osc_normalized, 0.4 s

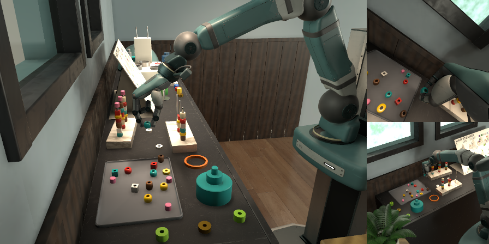R 664 -64 132, 3 10 -99, 96 -28 0, 5, tips 15 33 124, 15 62 125, 7 45 64. Base. Camera 802 690 454, -28 -88 -39, -95 31 0

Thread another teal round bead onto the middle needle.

[-0.387, -0.365, 0.220, 0.009, -0.008, -0.198, 1.00, 0.000, 0.000, 0.000, 0.000, 0.000, 0.000, 0.000, 0.000, 0.000, 0.000, 0.000, 0.000]
